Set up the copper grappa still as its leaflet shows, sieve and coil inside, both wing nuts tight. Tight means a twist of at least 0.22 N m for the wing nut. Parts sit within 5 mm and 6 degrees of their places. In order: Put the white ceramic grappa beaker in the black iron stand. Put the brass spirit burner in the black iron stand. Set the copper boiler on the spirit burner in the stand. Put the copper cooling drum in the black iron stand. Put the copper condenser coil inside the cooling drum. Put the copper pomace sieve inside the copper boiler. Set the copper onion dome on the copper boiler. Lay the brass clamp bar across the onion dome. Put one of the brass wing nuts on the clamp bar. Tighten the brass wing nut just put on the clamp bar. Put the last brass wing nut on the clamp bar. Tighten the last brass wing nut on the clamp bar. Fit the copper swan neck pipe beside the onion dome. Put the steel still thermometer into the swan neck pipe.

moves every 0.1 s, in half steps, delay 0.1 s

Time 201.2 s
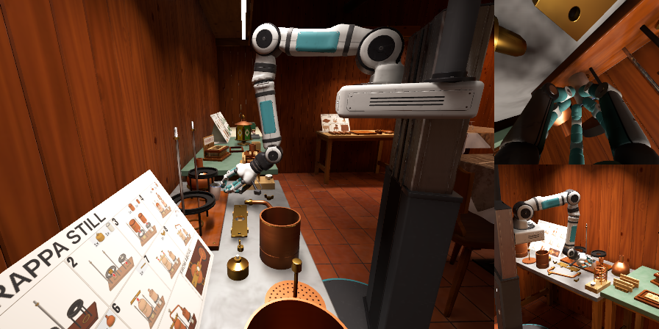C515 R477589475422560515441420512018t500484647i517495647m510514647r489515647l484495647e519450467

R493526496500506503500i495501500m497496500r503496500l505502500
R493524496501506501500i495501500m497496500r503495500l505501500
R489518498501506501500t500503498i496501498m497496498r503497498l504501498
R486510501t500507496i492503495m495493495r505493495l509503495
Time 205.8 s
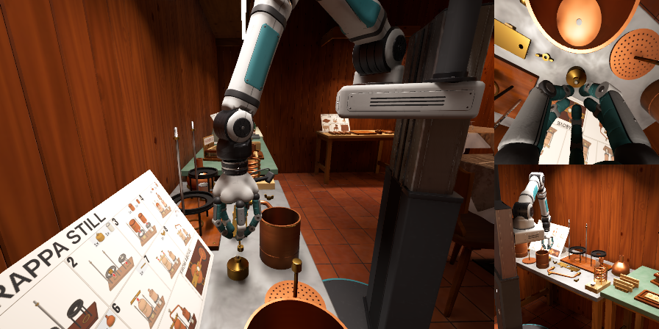C515 R493575369500600500462500408025t500480646i519494647m512517646r488516647l481494647e534422395

hold
R501514501
R501532501
R500548503
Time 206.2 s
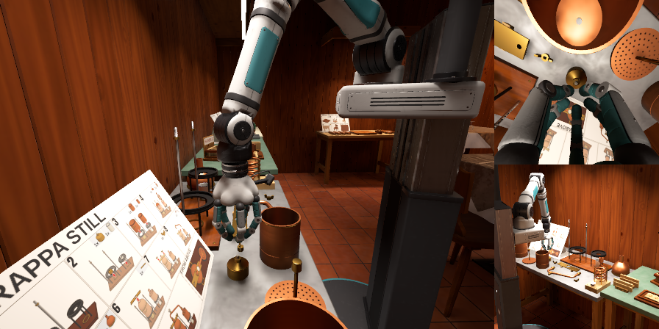C515 R493578369500600500462500408025t500480646i519494647m512517646r488516647l481494647e533425394

R500554503
R503550503
R503540500
R503528500
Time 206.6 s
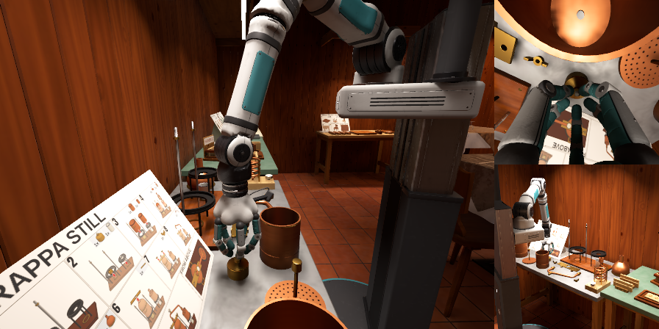C515 R492589369500600500461500408025t500480646i519494647m512517646r488516647l481494647e530434392

R503518503
R503508503
hold
hold
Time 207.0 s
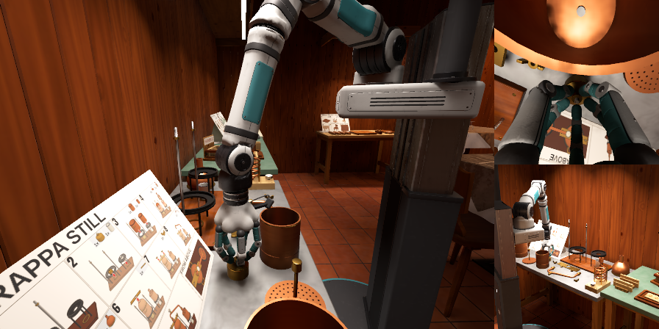C515 R493592369500600500461500408025t500480646i519494647m512517646r488516647l481494647e529437392

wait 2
Rt500503500i497501500m498498500r502497500l503501500
Rt500504500i495502500m498497500r503496500l505502500
Rt500504500m497496500r503495500
Rt500504501i495502500m497496501r503495500l505502500
Rt500504500i495501500m497496500r501499499l505502500
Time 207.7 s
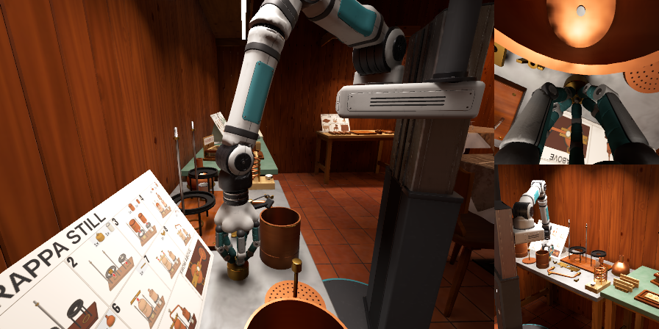C515 R493592369500600500461500408016t500484647i515495647m509513647r491513648l485495647e529437392

Rt500505500i499500500m497496500l505502500
Rt500502499i497501498m498497498r503497498l503501498
R501500501t500504497i492503495m496494495r506492496l508502495
Rt500505496i490503494m494492494r506491495l509503493
Rt500505497i491503495r505493496l509503495
